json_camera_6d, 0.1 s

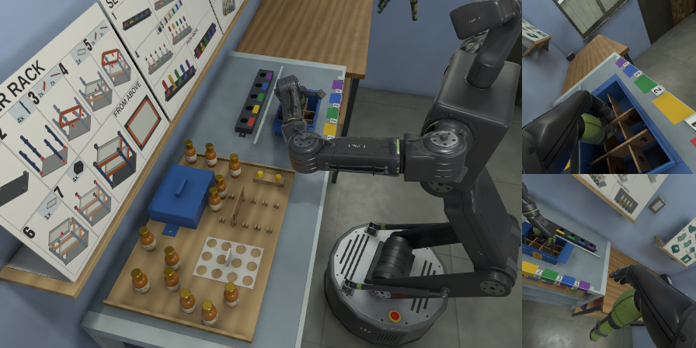R 462 -544 1293, 0 66 75, -88 -36 32, 96, tips 15 -12 123, 21 106 124, 4 106 125, -13 107 122, -28 104 102. L 139 -233 1399, 6 59 80, -27 78 -56, 0, tips 15 -39 124, 24 -53 125, 6 -52 125, -10 -43 56, -22 -41 51. Base. Camera 1778, 0 -66 -75
{"right": {"position": [0.462, -0.544, 1.293], "rotation": [-0.481, 0.657, -0.580, -0.877, -0.360, 0.319], "gripper": 0.096, "thumb": [0.015, -0.012, 0.123], "index": [0.021, 0.106, 0.124], "middle": [0.004, 0.106, 0.125], "ring": [-0.013, 0.107, 0.122], "little": [-0.028, 0.104, 0.102]}, "left": {"position": [0.139, -0.233, 1.399], "rotation": [0.961, 0.185, -0.208, -0.272, 0.785, -0.557], "gripper": 0.000, "thumb": [0.015, -0.039, 0.124], "index": [0.024, -0.053, 0.125], "middle": [0.006, -0.052, 0.125], "ring": [-0.010, -0.043, 0.056], "little": [-0.022, -0.041, 0.051]}, "base": [0.000, 0.000, 0.000]}

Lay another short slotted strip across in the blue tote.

{"right": {"position": [0.462, -0.544, 1.293], "rotation": [-0.481, 0.657, -0.580, -0.877, -0.360, 0.319], "gripper": 0.096, "thumb": [0.015, -0.012, 0.123], "index": [0.021, 0.106, 0.124], "middle": [0.004, 0.106, 0.125], "ring": [-0.013, 0.107, 0.122], "little": [-0.028, 0.104, 0.102]}, "left": {"position": [0.140, -0.231, 1.400], "rotation": [0.960, 0.186, -0.207, -0.272, 0.785, -0.557], "gripper": 0.000, "thumb": [0.015, -0.040, 0.124], "index": [0.024, -0.052, 0.125], "middle": [0.006, -0.051, 0.125], "ring": [-0.010, -0.043, 0.057], "little": [-0.022, -0.041, 0.051]}, "base": [0.000, 0.000, 0.000]}
